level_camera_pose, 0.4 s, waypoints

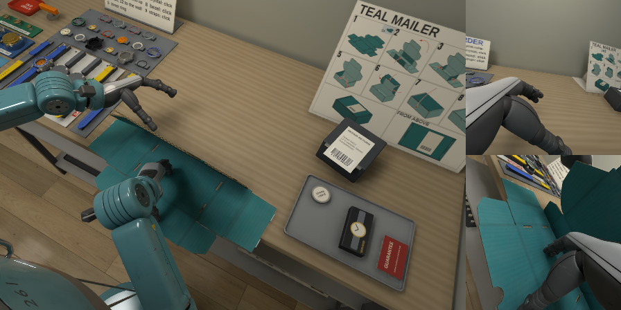R -149 635 272, 11 99 -1, 3 1 100, 96, tips 15 -12 123, 21 105 124, 4 109 126. L -155 548 459, 78 58 -24, -30 0 -95, 96, tips 19 10 124, 21 -106 124, 4 -106 125. Base. Camera 652, 3 86 52, 100 -4 0
R463659318511599499503501600096t500500500i500500500m500500500 L461637365578558476470500405096t500500500i500500500m500500500 B500500500

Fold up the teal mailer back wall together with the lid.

R462662317510599493502507600089m505489502 L459639360576561476470500405096t497506497
